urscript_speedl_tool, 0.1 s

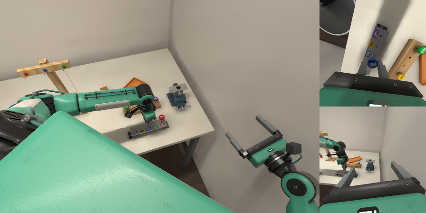R 289 512 282, -37 16 92, 89 -23 40, 110. L -65 754 456, -1 100 0, -49 0 87, 29. Camera 853, 0 81 59, 100 0 0

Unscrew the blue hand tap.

speedl(in_tool([0.000, 0.001, -0.003, 0.00, 0.00, 0.00]), a=5) # right
rq_move(0) # right
speedl(in_tool([0.005, -0.002, -0.001, 0.01, 0.00, -2.10]), a=5) # left
rq_move(202) # left
